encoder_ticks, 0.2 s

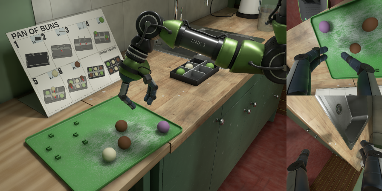R joints 11 -5 113 0 -109 -1, 508 -299 128, 63 -11 -77, 76 -13 64, 126, tips 0 -75 146, 12 74 147, -12 74 147. L joints 45 -10 114 -22 -82 -136, 307 479 91, 0 -15 -99, 0 99 -15, 33, tips 0 26 145, 12 -24 146, -12 -25 147. Torso joints 818. Base. Camera -366 783 540, 78 -37 -50, -43 -90 -1
2168,1996,3334,2048,813,2042,126,0,-75,146,12,74,147,-12,74,147,2556,1939,3345,1801,1118,500,33,0,26,145,12,-24,146,-12,-25,147,818,0,0,2048

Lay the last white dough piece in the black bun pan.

2167,1996,3334,2047,813,2042,126,0,-75,146,12,74,147,-12,74,147,2684,1968,3317,1834,1150,417,33,0,26,145,12,-24,147,-12,-25,147,818,0,0,2048
